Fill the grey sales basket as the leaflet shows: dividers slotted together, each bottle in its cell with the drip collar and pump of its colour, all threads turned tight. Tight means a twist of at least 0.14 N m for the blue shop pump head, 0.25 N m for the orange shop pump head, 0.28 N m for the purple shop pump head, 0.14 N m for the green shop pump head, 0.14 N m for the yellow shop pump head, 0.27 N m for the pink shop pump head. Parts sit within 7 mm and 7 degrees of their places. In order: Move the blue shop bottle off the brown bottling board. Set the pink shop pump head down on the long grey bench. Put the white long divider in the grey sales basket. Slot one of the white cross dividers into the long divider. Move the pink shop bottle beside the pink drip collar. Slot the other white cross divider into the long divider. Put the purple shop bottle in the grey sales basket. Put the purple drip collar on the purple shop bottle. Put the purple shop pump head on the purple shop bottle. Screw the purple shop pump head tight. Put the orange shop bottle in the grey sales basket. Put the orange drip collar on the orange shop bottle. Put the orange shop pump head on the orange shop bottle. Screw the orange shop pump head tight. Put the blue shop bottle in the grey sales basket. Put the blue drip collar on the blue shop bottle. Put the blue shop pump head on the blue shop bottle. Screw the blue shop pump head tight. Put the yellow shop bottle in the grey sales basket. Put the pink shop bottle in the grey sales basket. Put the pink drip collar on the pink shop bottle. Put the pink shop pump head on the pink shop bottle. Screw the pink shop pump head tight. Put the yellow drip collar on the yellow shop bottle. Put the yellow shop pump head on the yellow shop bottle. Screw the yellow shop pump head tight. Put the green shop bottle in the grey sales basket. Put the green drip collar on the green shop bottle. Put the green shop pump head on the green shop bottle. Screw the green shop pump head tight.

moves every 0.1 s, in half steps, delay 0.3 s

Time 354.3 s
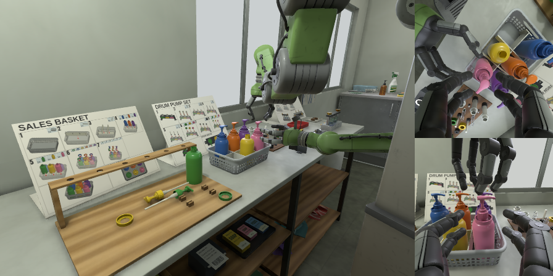C518 R567571491432509573573498568068t519458647i518542647m482542647r482458646e661541393 L557554498498600501401498513040t518528647i518472647m482472647r482528647e553516425

R499520498483482489500 L504508492500496500500
R494522502483484489500 L502502495
R488530509488490491500e472482523
R485524512
hold
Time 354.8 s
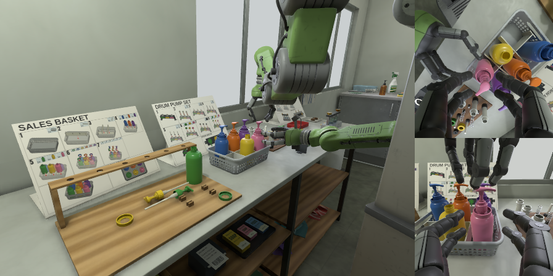C518 R569576492428520567568499573068t519458647i518542647m482542647r482458646e653526396 L558556497499600500400499510040t518528647i518472647m482472647r482528647e553516424

R498500501
hold
hold
L501498497
hold
